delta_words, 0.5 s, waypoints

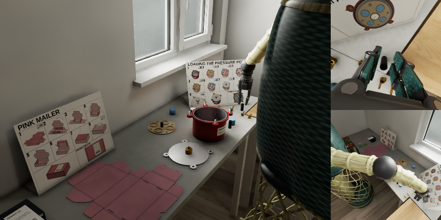R 494 751 1680, 0 100 0, 92 0 -39, 30. Base. Camera 810, 0 44 90, 100 0 0

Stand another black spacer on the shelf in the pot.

R left 1 down 6 tipaway 0 B500500500
